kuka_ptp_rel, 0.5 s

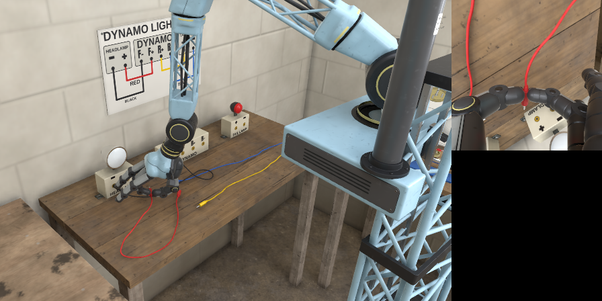R joints -34 57 -1 118 -12 -19 -21, 582 362 920, 30 27 -92, 33 87 36, 3, tips 0 -16 156, 30 96 176, 0 11 159, -30 95 176. Torso joints 753. Base. Camera -369 865 1692, 66 -56 -50, -64 -77 3

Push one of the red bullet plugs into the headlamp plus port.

PTP_REL {A1 13.71, A2 4.15, A3 4.14, A4 -4.25, A5 -38.13, A6 -6.92, A7 6.15}
GRIP(0.0)
SET_torso({t1 1.3})
